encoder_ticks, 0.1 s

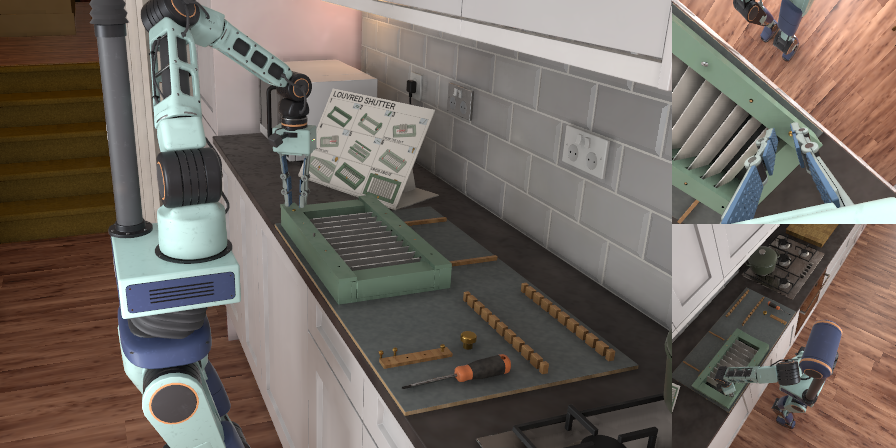R joints -94 37 -60 112 39 55 140, 330 327 107, 0 -1 -100, -82 57 0, 25. Torso joints 424. Base. Camera -135 -1335 712, 30 88 -36, 95 -32 1
980,2466,1369,3317,2489,2672,3639,25,424,0,0,2048

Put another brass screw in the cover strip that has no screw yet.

989,2393,1355,3383,2430,2640,3514,25,424,0,0,2048
